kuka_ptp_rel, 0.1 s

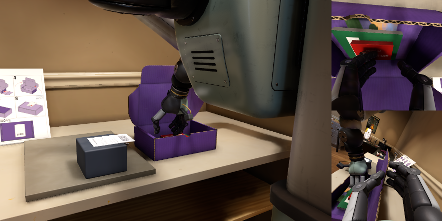R joints 63 48 -62 68 -59 68 89, 595 -166 260, -8 100 1, 86 7 50, 2, tips 0 -13 146, 23 12 148, 0 6 147, -23 5 147. L joints 104 -4 -120 98 -67 -14 106, 533 -33 72, 42 8 -90, -8 100 5, 50, tips 0 34 145, 23 -29 145, 0 -33 146, -23 -33 147. Torso joints 677. Base. Camera -266 335 321, 89 -41 -20, -41 -91 2

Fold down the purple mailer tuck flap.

R: PTP_REL {A1 -0.75, A2 1.01, A3 -0.59, A4 1.60, A5 2.98, A6 0.03, A7 -5.50}
R: GRIP(0.0)
R: SET_thumb({thumb_x 0.0, thumb_y 10.9, thumb_z -6.8})
R: SET_index({index_x 0.0, index_y -6.6, index_z -3.6})
R: SET_middle({middle_x 0.0, middle_y -6.6, middle_z -3.1})
R: SET_ring({ring_x 0.0, ring_y -5.8, ring_z -2.4})
L: PTP_REL {A1 -0.01, A2 -0.03, A3 0.00, A4 -0.07, A5 0.00, A6 0.04, A7 -0.04}
L: GRIP(49.2)
L: SET_index({index_x 0.0, index_y -1.0, index_z -0.8})
